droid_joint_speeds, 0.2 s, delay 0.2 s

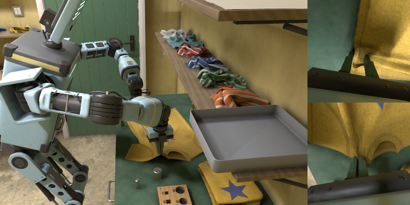R joints 120 36 -121 89 -83 64 -50, 536 -231 870, 1 0 -100, 98 19 1, 4. L joints 112 39 -120 106 -98 59 80, 449 192 814, 0 -4 -100, 19 -98 4, 29. Torso joints 449. Base. Camera 411 -1126 1600, 9 88 -47, 99 -11 0

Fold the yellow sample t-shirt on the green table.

[0.00, 0.00, 0.00, -0.01, 0.00, 0.00, -0.01, 0.95, -0.01, -0.03, 0.00, -0.01, -0.02, 0.00, 0.02, 0.80, 0.000, 0.000, 0.000, 0.00]
